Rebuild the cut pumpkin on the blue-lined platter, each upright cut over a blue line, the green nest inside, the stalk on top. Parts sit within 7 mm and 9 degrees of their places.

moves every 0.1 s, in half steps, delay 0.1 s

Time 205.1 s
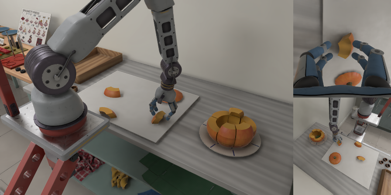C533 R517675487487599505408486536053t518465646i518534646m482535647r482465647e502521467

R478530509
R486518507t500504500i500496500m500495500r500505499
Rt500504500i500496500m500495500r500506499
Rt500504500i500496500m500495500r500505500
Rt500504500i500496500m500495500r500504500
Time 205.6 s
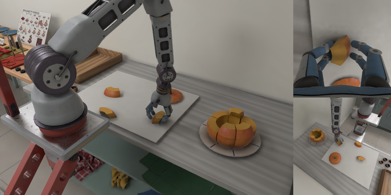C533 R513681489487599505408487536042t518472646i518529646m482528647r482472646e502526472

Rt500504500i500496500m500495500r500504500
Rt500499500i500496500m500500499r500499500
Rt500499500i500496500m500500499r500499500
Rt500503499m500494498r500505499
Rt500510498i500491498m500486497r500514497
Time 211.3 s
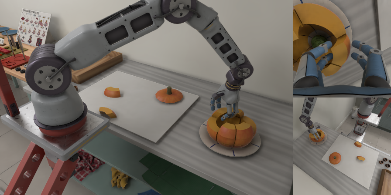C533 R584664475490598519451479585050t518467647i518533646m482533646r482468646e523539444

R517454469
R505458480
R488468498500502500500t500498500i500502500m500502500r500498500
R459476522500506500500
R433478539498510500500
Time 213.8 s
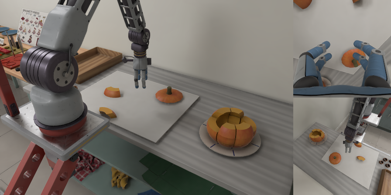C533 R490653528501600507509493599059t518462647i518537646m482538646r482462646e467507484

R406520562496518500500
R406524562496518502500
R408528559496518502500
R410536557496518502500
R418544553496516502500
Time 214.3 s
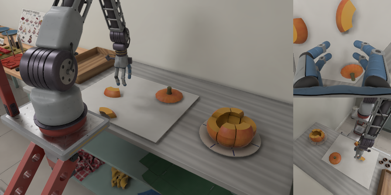C533 R466659544501600503524497597059t518462647i518537646m482538646r482462646e452513497

R430550547498514502500
R453548532498512502500
R475538515
R492522504
R498508500
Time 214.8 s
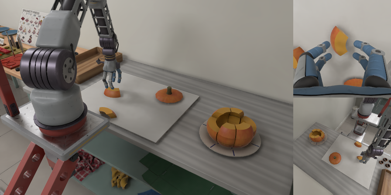C533 R450670553500600500535500594059t518462647i518537646m482538646r482462646e443525507

hold
hold
hold
R500500500500502500500
R500506498
R500516496
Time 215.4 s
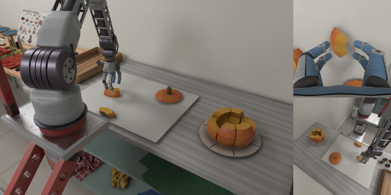C533 R450671553500600500536500593059t518462647i518537646m482538646r482462646e443525507

R498528492
R495536486
R493536482t500504500i500497501m500497501r500503501
R493532484t500505500i500495501m500495501r500505501
R496520490t500505500i500495500m500495500r500505500
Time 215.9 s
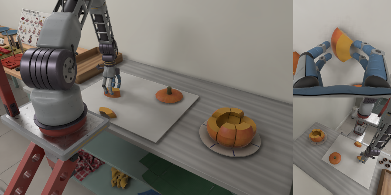C533 R449678551500600500536500593058t518463647i518537647m482537646r482462646e443530510

R498510496t500505500i500495500m500495500r500505500
Rt500505500i500494500m500494500r500505500
R500500500t500505500r500505500
Rt500506500i500494500m500495500r500505500
Rt500501500i500499500m500494500r500505500
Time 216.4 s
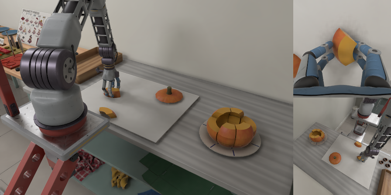C533 R449681549500600500536500593043t518471647i518529647m482529647r482470647e443531511

Rt500501499i500498499m500498499r500501499
Rt500507498i500490497m500491497r500508498
Rt500513496i500482495m500484495r500516495
Rt500516495i500478493m500480493r500521493
Ri500480494m500481495
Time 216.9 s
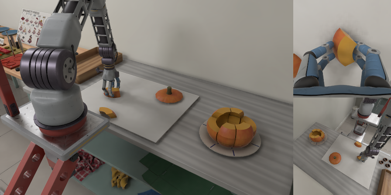C533 R449680549500600500536500593037t518473646i518526646m482526646r482473646e443531511

R500492500r500520494
R500478500i500482495m500483496
R502464498m500483495
R506458496
R521452485500504500500
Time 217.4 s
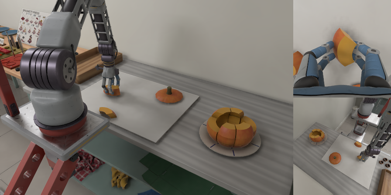C533 R449676549500600500536500593036t518473646i518525646m482525646r482473646e443528509

R543446470500512500500
R564446454500520500500
R580452443498524500500
R588462437498524500500
R590468435498524500500
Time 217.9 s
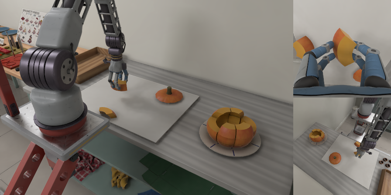C533 R463663539500600500549500587036t518473646i518525646m482525646r482473646e450516499

R590472433498526500500
R592476433498526500500
R594480432500524500500
R594484432500524500500
R594486432498526500500
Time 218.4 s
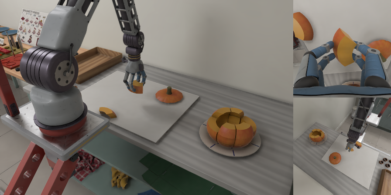C533 R487657522499600500567501575036t518473646i518525646m482525646r482473646e466509487

R592488433498526500500
R594488432498526500500
R594490432498526500500
R594492432498524500500
R592494433500524500500
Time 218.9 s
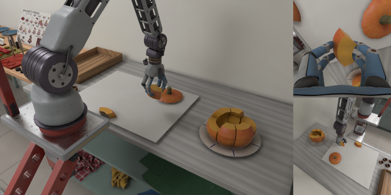C533 R509654507498600499581502559036t518473646i518525646m482525646r482473646e480507474

R594494432500526500500
R594494432498526500500
R594496432498524500500
R594498432500524500500
R594500432500526500500
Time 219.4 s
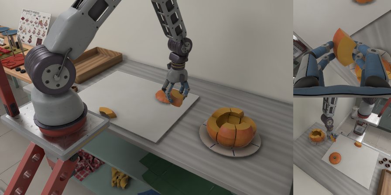C533 R535653488497600499593503538036t518473646i518525646m482525646r482473646e494509462

R594498432498526500500
R594500432498526500500
R593502430500526500500
R592504433500524500500
R588506437500522500500
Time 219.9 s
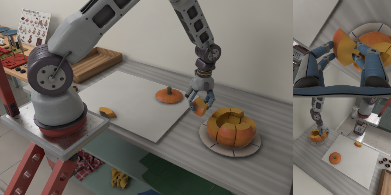C533 R559653470496600500599504515036t518473646i518525646m482525646r482473646e506515450

R574506447498520500500
R555504462498514498500
R531502479500508498500
R512500490
R502500498
